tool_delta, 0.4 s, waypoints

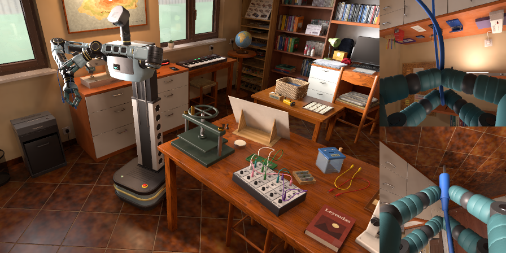R -706 677 1553, 25 76 -59, 96 -12 26, 5, tips 19 -8 131, 19 13 131, -19 5 130, -19 -5 130. L -677 442 1459, -84 50 -22, 26 0 -97, 0, tips 19 4 109, 19 -7 109, -19 -6 129, -19 7 129. Base. Camera 1730, 0 47 88, 100 0 0

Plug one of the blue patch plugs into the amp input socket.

R500500500501499499495t500514493i500474486m500480488r500520488 L500500500t500486488i500521478m500503499r500496499 B506498508
